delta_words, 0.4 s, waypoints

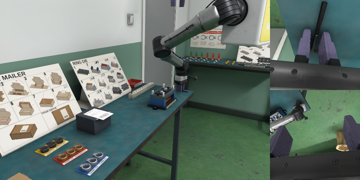R 318 -123 1689, 0 100 0, 73 0 68, 94. L 326 458 1446, 0 100 -1, -65 0 -76, 19. Base. Camera 1271, 0 31 95, 100 0 0

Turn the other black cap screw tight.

L left 1 close 19 B500500500
